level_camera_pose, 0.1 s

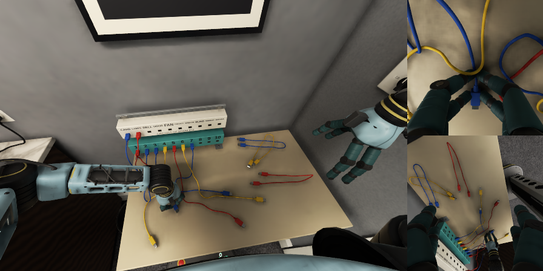R 324 328 212, -17 98 3, -20 -1 -98, 112, tips 19 -66 131, 19 66 131, -19 66 131, -19 -66 131. L -130 652 190, 0 100 1, 85 0 53, 0, tips 18 8 132, 19 -7 133, -19 -12 130, -19 14 130. Base. Camera 1448, 0 77 63, 100 0 0
R581582303483598503480499402112t500500500i500500500m500500500r500500500 L468663298500600501585500553000t500500500i500500500m500500500r500500500 B500500500

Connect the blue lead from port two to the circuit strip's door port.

R581582303482598503480499402112 Lt500469480i500542466m500538474r500462474
